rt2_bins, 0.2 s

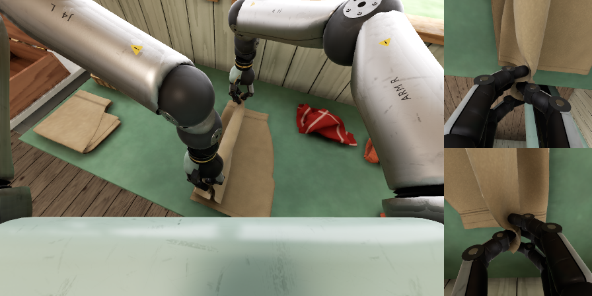R 663 -74 97, -1 0 -100, 34 94 0, 2, tips 0 -11 144, 23 -4 143, 0 9 147, -23 -3 143. L 284 45 152, -6 3 -100, -35 -94 -1, 0, tips 0 6 143, 23 5 143, 0 -12 149, -23 8 140. Base. Head 0 60. Camera 122 0 620, 49 0 -87, 0 -100 0

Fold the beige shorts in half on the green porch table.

0 126 122 124 128 128 128 255 128 128 128 128 128 128 128 128 128 128 128 128 124 118 120 127 127 128 255 128 128 128 128 128 128 128 128 128 128 128 128 128 128 128 128 128
